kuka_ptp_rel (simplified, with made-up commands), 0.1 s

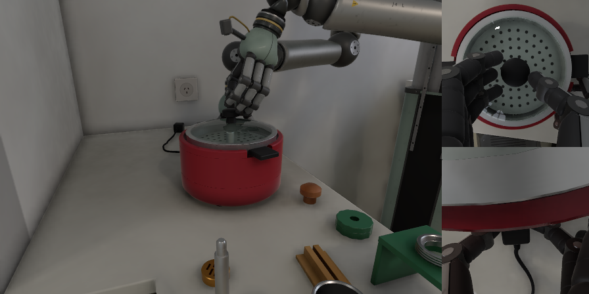R joints 12 -8 1 83 35 -88 3, 547 -200 38, 10 13 -99, 80 -61 1, 29, tips 0 -24 144, 23 87 141, 0 23 146, -23 82 144. L joints 29 -9 -44 80 23 -84 103, 626 -82 189, 45 -7 -89, -15 -99 0, 35, tips 0 24 145, 23 -22 146, 0 -29 149, -23 -22 147. Torso joints 873. Base. Camera 949 412 300, -48 -81 -34, -86 51 -2

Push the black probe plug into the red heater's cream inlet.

R: GRIP(31.4)
R: SET_thumb({thumb_x 0.0, thumb_y -2.2, thumb_z 0.9})
R: SET_middle({middle_x 0.0, middle_y 2.8, middle_z 0.5})
R: SET_ring({ring_x 0.0, ring_y 0.5, ring_z -1.0})
L: PTP_REL {A1 0.27, A2 0.71, A3 0.05, A4 1.94, A5 0.24, A6 -1.78, A7 -0.34}
L: GRIP(33.2)
L: SET_middle({middle_x 0.0, middle_y 3.5, middle_z -0.4})
